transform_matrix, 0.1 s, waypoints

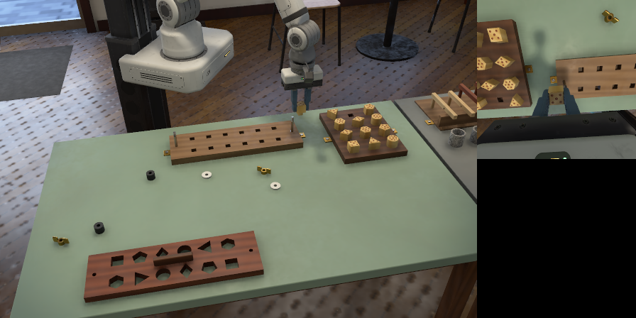R 528 -139 896, 0 1 -100, -83 -55 0, 26. Base. Camera 863 -1295 1642, -34 71 -62, 92 40 -4
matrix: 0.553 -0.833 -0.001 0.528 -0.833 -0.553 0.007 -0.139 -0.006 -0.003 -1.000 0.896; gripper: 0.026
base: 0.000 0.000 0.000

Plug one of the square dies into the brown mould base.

matrix: 0.546 -0.838 0.005 0.494 -0.838 -0.546 0.003 -0.179 0.000 -0.006 -1.000 0.893; gripper: 0.016
base: 0.001 0.000 0.000
